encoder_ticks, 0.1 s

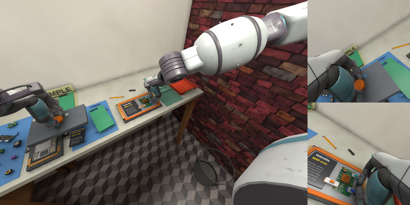R joints -13 115 39 137 52 -63 88, 618 -270 35, 0 0 -100, 99 -12 0, 0, tips 23 45 134, 27 69 136, 9 56 78. L joints 123 56 -78 136 58 -89 78, 629 134 118, 2 -3 -100, -100 0 -2, 27, tips 21 -35 153, 34 -83 154, 8 -83 154. Torso joints 276. Base. Camera 248 -42 428, 60 -38 -70, -53 -85 0
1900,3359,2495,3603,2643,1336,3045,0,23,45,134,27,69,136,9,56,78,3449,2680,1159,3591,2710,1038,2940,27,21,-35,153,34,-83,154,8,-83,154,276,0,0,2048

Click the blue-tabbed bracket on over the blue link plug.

1925,3331,2484,3562,2675,1361,2972,4,24,41,134,27,76,135,9,55,86,3460,2623,1148,3581,2704,1011,2979,13,22,-45,151,33,-78,153,8,-79,153,276,0,0,2048
